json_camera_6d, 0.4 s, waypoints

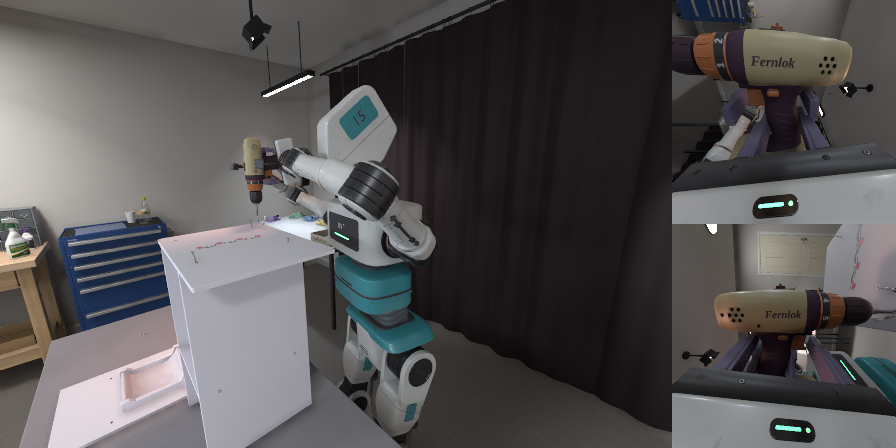R -206 -186 903, 50 18 -85, 14 95 28, 89. L -195 -216 953, -37 -23 90, -18 -93 -31, 47. Base. Camera 703, -3 -98 -22
{"right": {"position": [-0.206, -0.186, 0.903], "rotation": [-0.858, 0.254, -0.447, 0.137, 0.951, 0.277], "gripper": 0.089}, "left": {"position": [-0.195, -0.216, 0.953], "rotation": [-0.914, 0.272, -0.302, -0.175, -0.934, -0.311], "gripper": 0.047}, "base": [0.000, 0.000, 0.000]}

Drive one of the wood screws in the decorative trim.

{"right": {"position": [-0.204, -0.186, 0.904], "rotation": [-0.858, 0.252, -0.448, 0.135, 0.951, 0.277], "gripper": 0.089}, "left": {"position": [-0.193, -0.219, 0.954], "rotation": [-0.910, 0.294, -0.293, -0.194, -0.926, -0.324], "gripper": 0.037}, "base": [0.000, 0.000, 0.000]}
